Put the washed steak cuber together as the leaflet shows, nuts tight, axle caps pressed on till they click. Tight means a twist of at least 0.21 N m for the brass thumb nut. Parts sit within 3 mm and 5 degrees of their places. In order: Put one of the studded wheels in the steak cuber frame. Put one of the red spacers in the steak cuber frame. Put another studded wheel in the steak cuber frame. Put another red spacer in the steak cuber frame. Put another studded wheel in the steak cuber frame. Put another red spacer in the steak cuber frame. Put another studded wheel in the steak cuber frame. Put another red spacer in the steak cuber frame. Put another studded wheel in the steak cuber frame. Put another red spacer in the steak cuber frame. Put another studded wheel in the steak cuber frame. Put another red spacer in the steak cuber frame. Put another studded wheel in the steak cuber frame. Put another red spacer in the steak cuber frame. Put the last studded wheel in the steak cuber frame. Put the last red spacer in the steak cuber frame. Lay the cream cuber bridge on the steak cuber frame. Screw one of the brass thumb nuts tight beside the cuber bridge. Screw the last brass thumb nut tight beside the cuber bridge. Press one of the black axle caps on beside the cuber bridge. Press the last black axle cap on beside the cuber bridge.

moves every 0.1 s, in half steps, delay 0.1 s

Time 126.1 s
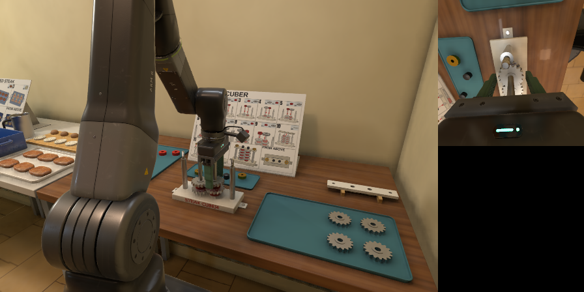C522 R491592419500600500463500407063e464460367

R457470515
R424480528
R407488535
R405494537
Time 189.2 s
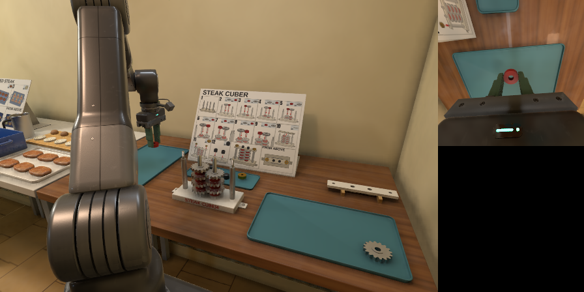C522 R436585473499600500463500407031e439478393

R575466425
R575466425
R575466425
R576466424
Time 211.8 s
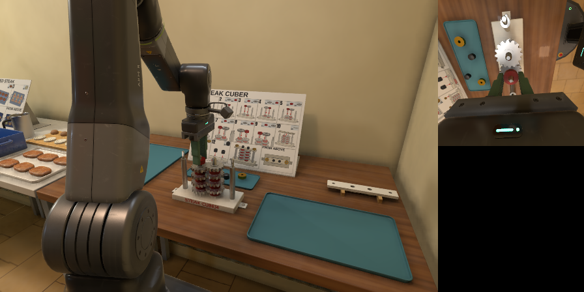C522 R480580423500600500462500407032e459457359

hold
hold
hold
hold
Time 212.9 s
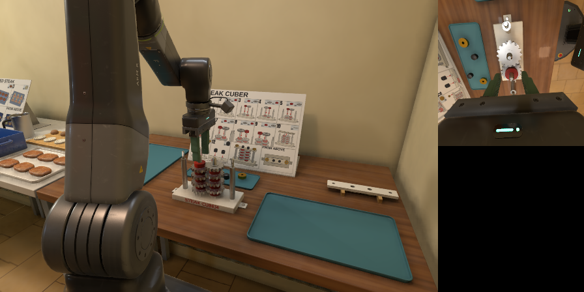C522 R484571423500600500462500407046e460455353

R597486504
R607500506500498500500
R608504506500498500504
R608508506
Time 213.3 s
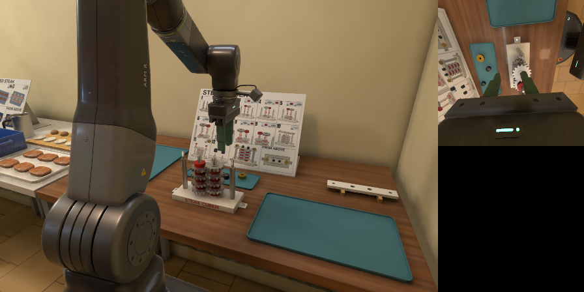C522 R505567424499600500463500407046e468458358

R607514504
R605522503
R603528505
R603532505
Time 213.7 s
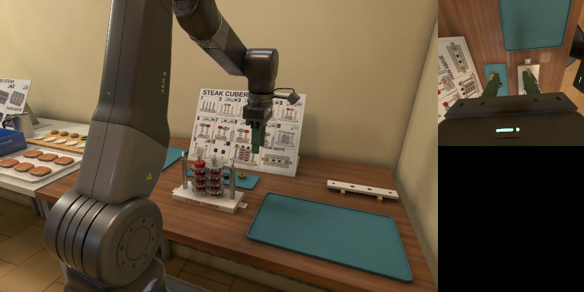C522 R528571425499600500463500407050e480463367

R603532503
R603532503
R601532505
R601532505
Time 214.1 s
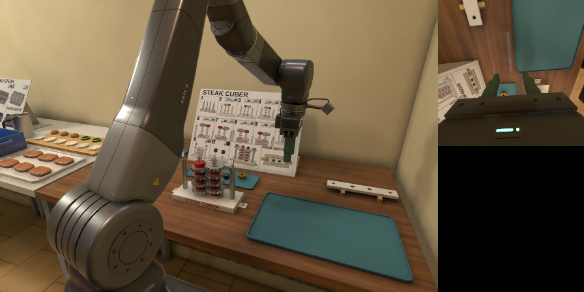C522 R551579426499600500463500407050e494472375

R601530505500498498500
R601532505
R601532505
R601532505
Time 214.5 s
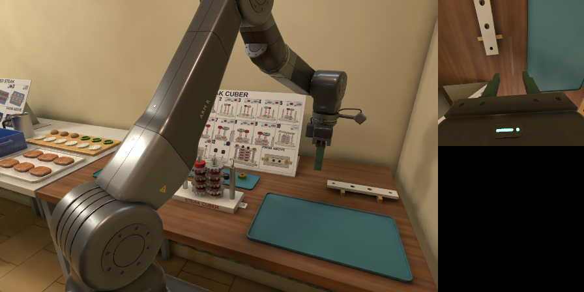C522 R573586427499600500464499407050e509484381

R599532504
R586538504
R572544504
R546538502
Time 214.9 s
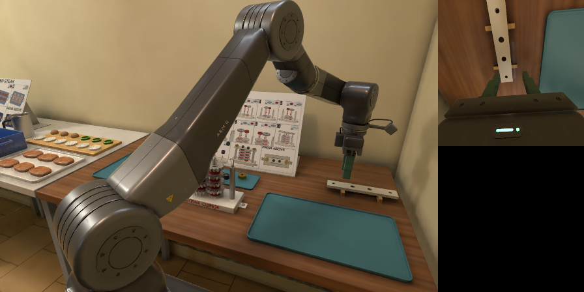C522 R594594429499600500464500407050e523499385

R524526500
R508512499
hold
hold
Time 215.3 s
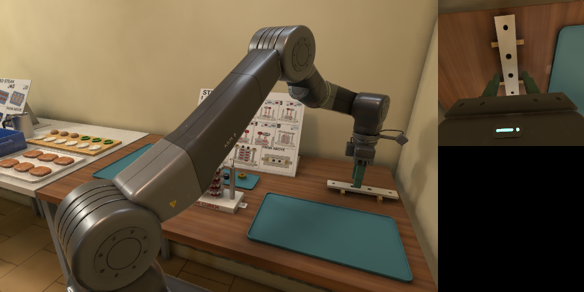C522 R599599429500600500464500407050e525503386

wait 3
R496496499
hold
R496496499
hold
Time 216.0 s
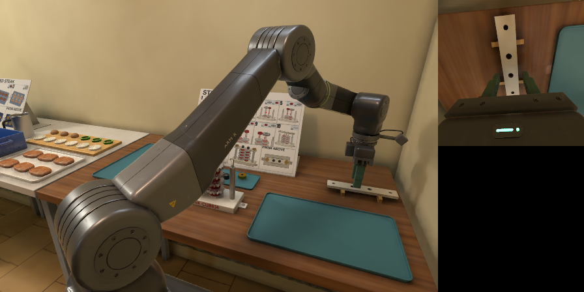C522 R599599429500600500464500407050e525503386

hold
R496510501
R494522501
R494526501
R496522499
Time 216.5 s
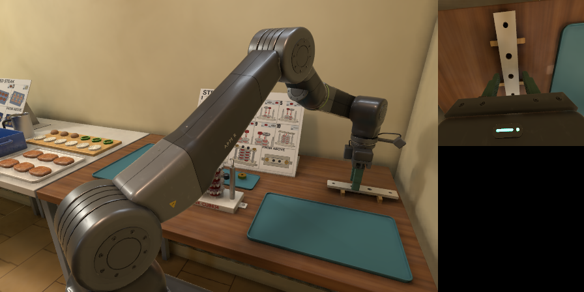C522 R598603429500600500464500407050e526504387

R496512499
hold
hold
R498498498500498500474
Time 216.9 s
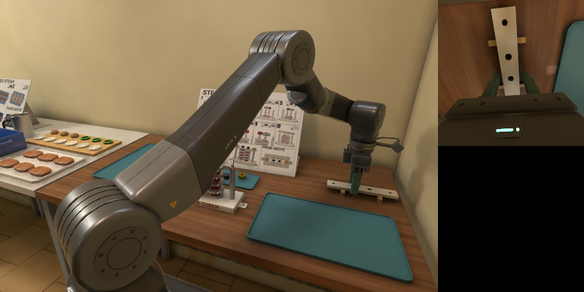C522 R598605429500600500464500407050e526505387

hold
hold
hold
hold
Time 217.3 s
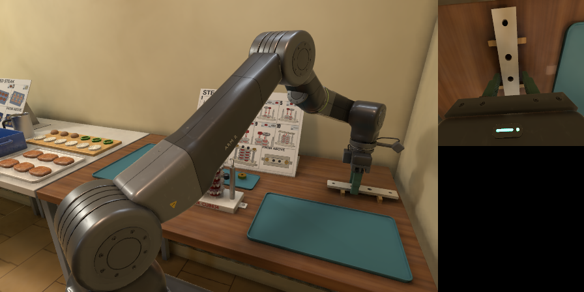C522 R598605429500600500465500406035e526505387

hold
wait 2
R498480500
R494460501
R472438497
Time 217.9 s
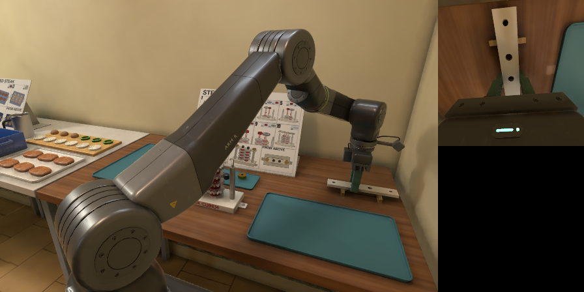C522 R598601429500600500465500406035e525503386

R446430495
R422438495
R406458494
R398470493500502500500
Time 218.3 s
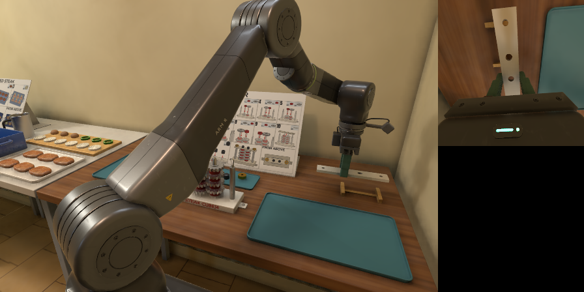C522 R582589428500600500465500406035e513488383

R396470493
R396470493
R398470493
R398470493
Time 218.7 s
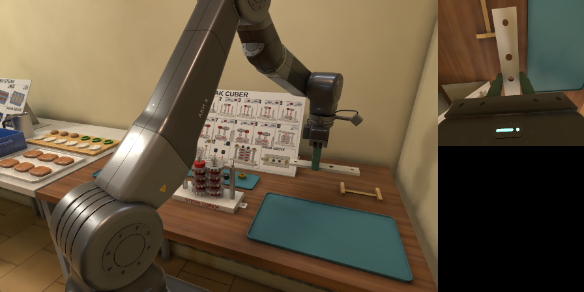C522 R560583427500600500464500407035e499475378

R398470493
R398470493
R398470493
R398470491
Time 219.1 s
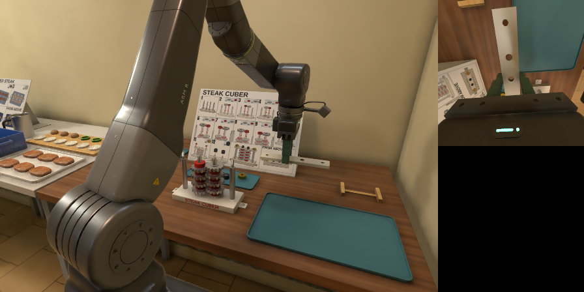C522 R538577426500600500464500407035e484466371

R398470491
R398470493
R398472493500502502500
R400472493
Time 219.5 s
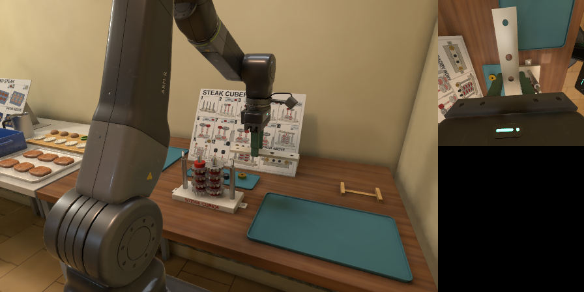C522 R516571424500600500463500407035e472460362

R400472493
R398476493
R398482491
R404494492
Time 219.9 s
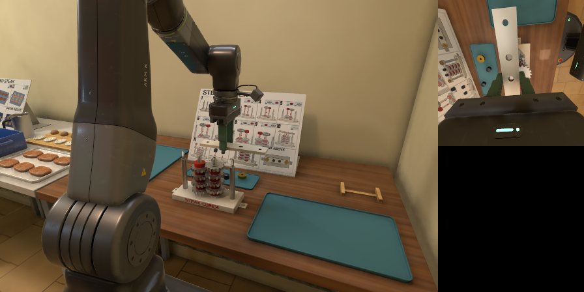C522 R494567423500600500463500407035e462456353

R418506494
R444516497
R472518497
R490512498
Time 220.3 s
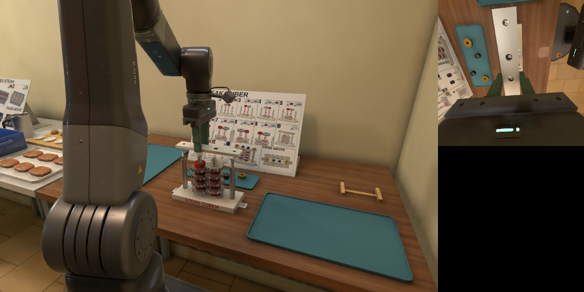C522 R481569422500600500463500407035e458455352

hold
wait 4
R502500498
hold
hold
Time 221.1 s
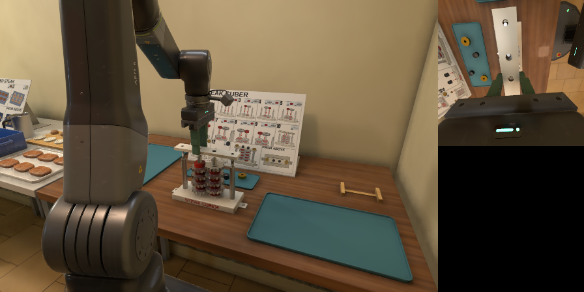C522 R481570422500600500463500407035e458455352

hold
R500504500
R500512500500502498500
R500516500
R500516498
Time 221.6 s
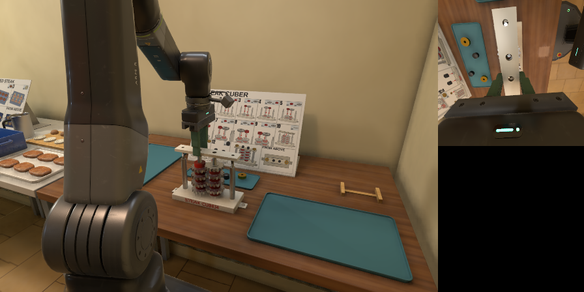C522 R481572423500600500462500407035e458456354

R500516498
R500518498
R500520498
R500518498
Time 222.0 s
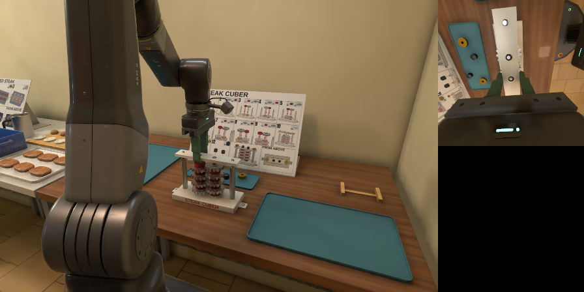C522 R481576423500600500462500407035e459457357

hold
R500502498
hold
hold
R500500498500500500510
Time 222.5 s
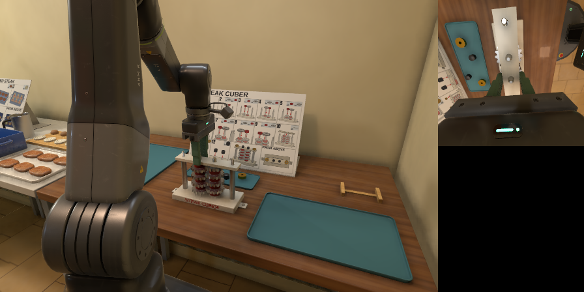C522 R481578423500600500462500407035e459457358

hold
hold
hold
hold
hold
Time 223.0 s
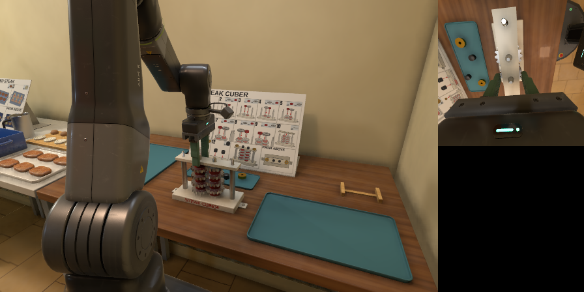C522 R481578422500600500462500407045e459457358

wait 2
R500482500
R499464504500498500500
R496450524500488500500
R491448551500476500497
R487480575500462500500
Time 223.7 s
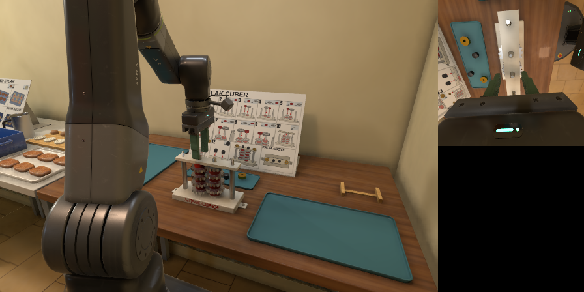C522 R480570426500600500468500405045e458456356

R485518587500452500500
R486552581500448500500
R488572569500448500500
R490582559502450500500
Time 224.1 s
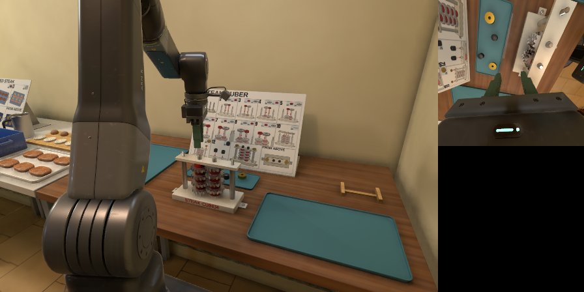C522 R477576444500600499503499400042e458464375

R493586552502454500500
R495582544502456500500
R493572539502460500500
R495552528502472500500
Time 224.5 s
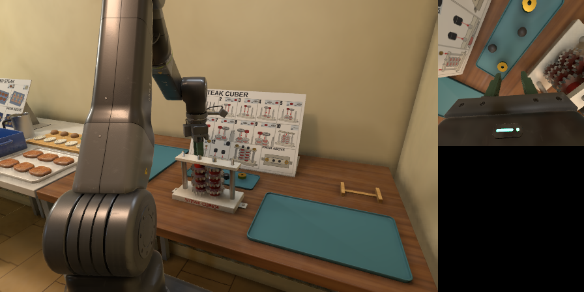C522 R476594455500600499537499407042e457474391

R497532516502484500500
R499512504
R500502500500498500500
hold
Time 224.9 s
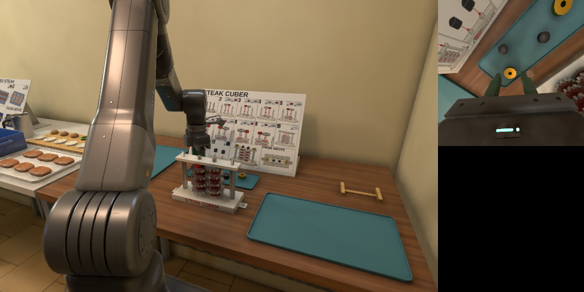C522 R475600459500600500547500412042e457477395

hold
R500510500502500500500
R500522502
R498526502
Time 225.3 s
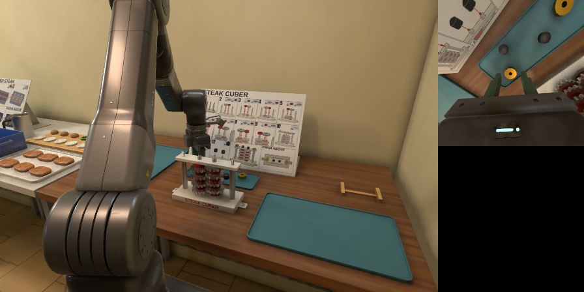C522 R475602459500600500548500412042e457478396

R498524498
R500514498
hold
hold
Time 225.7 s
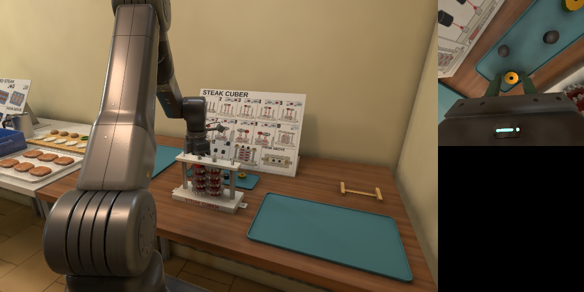C522 R475606459500600500548500412042e457480398

R501498496500500500475
hold
R500498498
hold
hold
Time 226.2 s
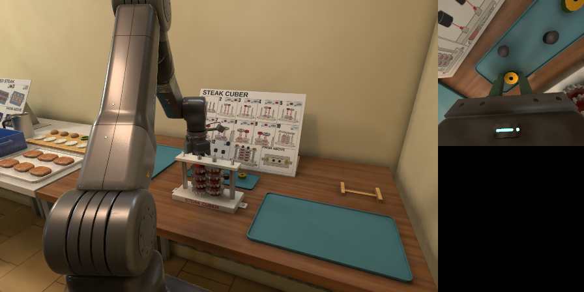C522 R475606459500600500548500412026e457480398

hold
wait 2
R500482498
R501462496500498500500
R498434489500492500500
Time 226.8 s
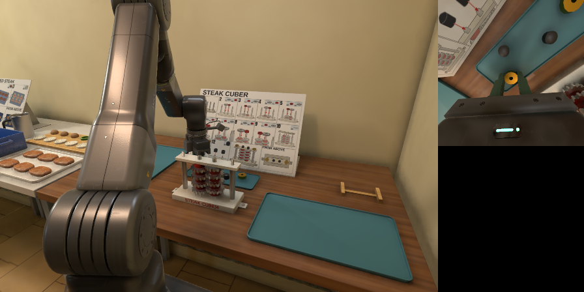C522 R475603459500600500548500412027e457478396

R495416479500482500500
R492408464500468500500
R490412454500458500500
R489414447500454500500
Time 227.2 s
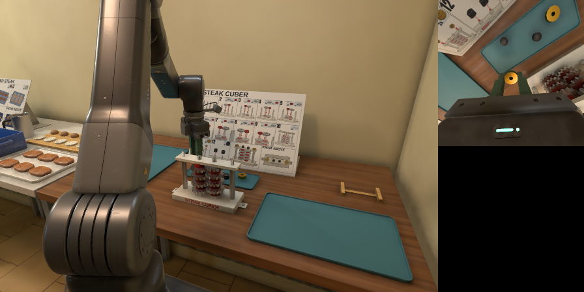C522 R473584452500600500566500425027e456467381

R489416443500450500500
R486422437498448500500
R485434431498446500500
R484464426498450500500
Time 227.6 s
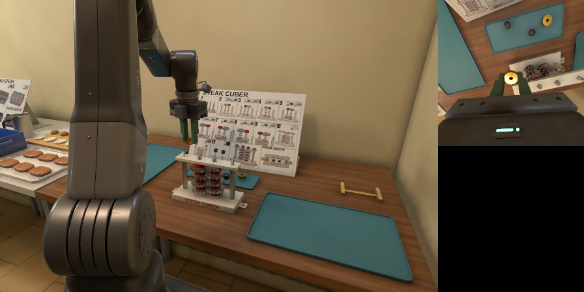C522 R470568439501600500590500456027e455458363

R484494428500456502500
R490512450500468502500
R494516475500482500500
R497512491498492500500
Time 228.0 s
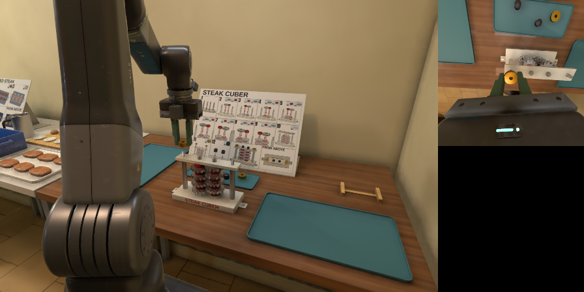C522 R468569428500600500598500479027e455456354

hold
R500498498
R500498498
hold
hold
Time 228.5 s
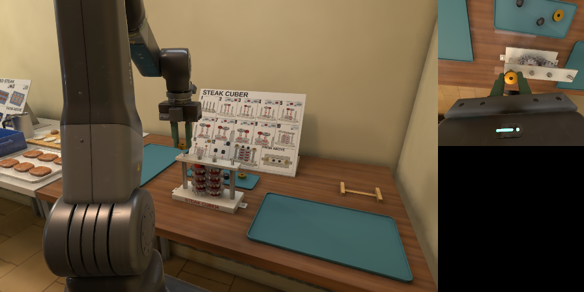C522 R468569428500600500598500481027e455456355

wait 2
R500506500502500500500
R500512502
R500514500
R500512500
R500512500
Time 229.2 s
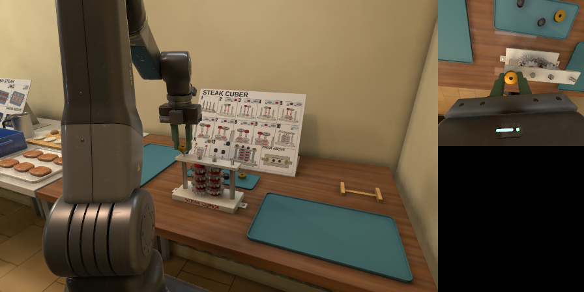C522 R467572428500600500598500481027e455456356

R500514500
hold
R500502500
hold
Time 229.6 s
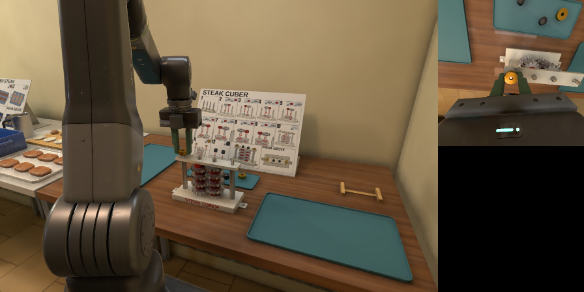C522 R467574428500600500598500481027e454457358

hold
R500500500500548500500
R500500500500598500500
R500500500502616500500
R500500500502618500500
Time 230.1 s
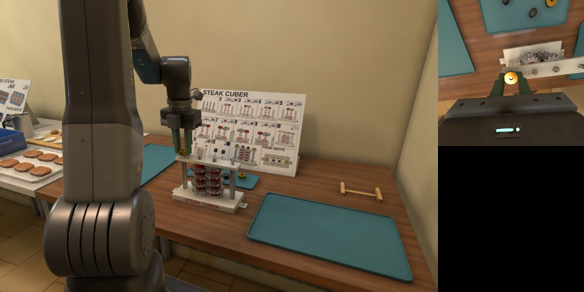C522 R468574428500600500579500439027e454457357

R500500500500620500500
R500500498500618500500
R500500498502618500500
R500500498502618500500
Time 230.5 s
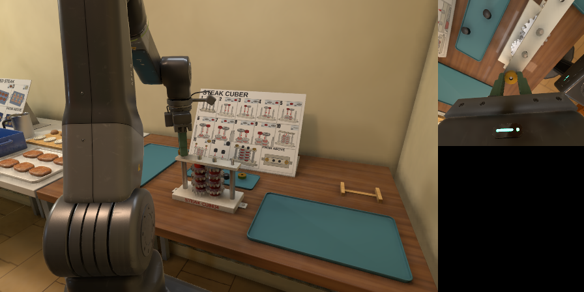C522 R468574428500600500502500400027e454457357

R500500500502618500500
R500500500502618500500
R498500500502618500500
R498500500502618500500
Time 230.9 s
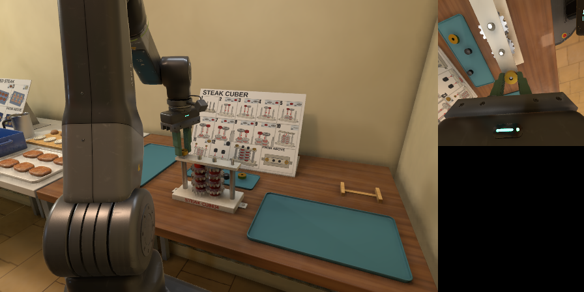C522 R468574428500600500424500435027e454457357

R498500500502616500500
R498500500502616500500
R498500500502618500500
R498500500502618500500
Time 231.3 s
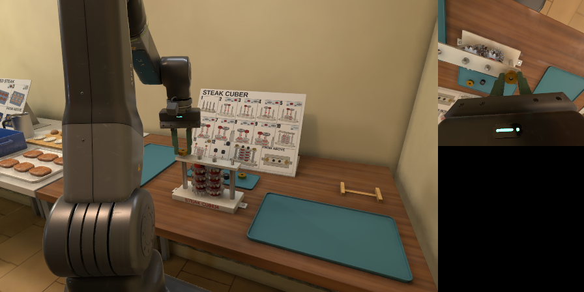C522 R467574428500600500402500518027e454457357

R498500500502618500500
R498500500502618500500
R500500500502618500500
R500500500502618500500
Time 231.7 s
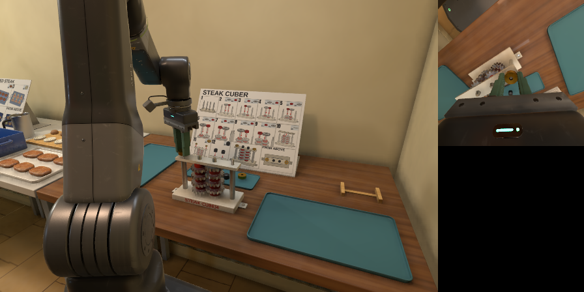C522 R467574428500600500452500588027e454457357

R500500502502618500500
R500500502502616500500
R500500502502616500500
R500500502502618500500
